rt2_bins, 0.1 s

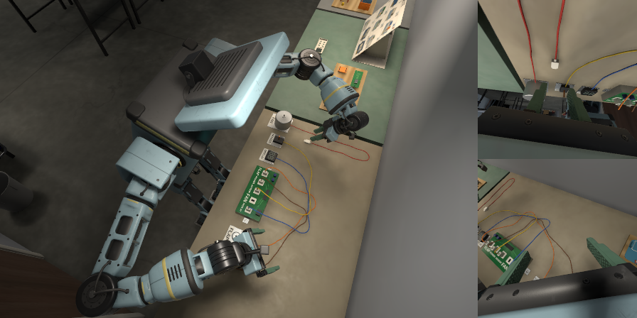R 453 -277 210, 48 47 -74, 70 -71 0, 110. L 459 307 90, -62 -3 -79, -4 -100 7, 40. Base. Camera 456 -445 1081, -23 43 -87, 90 43 -3

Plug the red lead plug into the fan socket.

0 128 128 128 128 128 128 0 129 130 123 132 132 132 163 128 128 128
